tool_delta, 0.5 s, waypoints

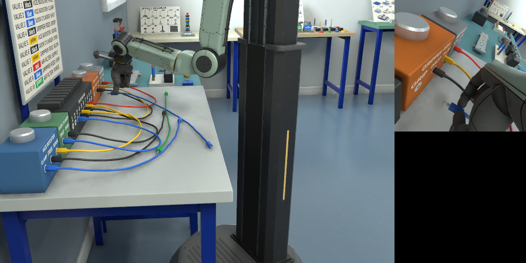R -341 458 1693, -17 99 -3, -6 2 100, 1, tips 23 40 129, 25 67 131, 8 54 75, -14 52 67. Base. Camera 1357, 0 35 94, 100 1 0

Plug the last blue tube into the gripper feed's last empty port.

R537502506500500499501t501510495i502490494m500500500r500500500
